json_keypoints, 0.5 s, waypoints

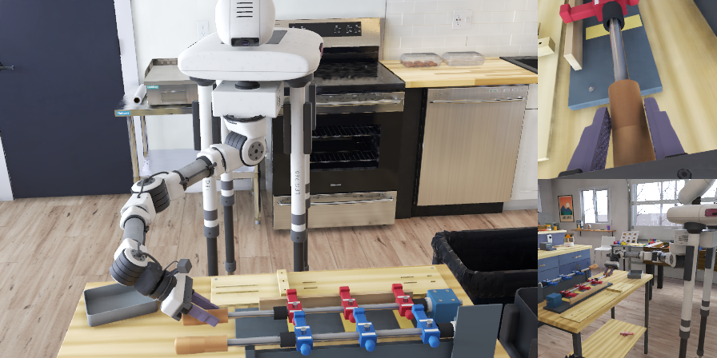R 842 23 880, -16 77 -62, 98 21 0, 34. Base. Camera 1898 308 1670, -91 -13 -39, -13 99 -2
{"arm": {"points": [861.6, -69.1, 954.4, 815.5, 17.4, 880.1, 868.4, 28.6, 879.9]}, "base": [0.0, 0.0, 0.000]}

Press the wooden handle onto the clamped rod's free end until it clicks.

{"arm": {"points": [861.9, -71.9, 959.4, 805.3, 12.4, 885.2, 879.0, 28.0, 885.0]}, "base": [0.0, -0.1, -0.001]}
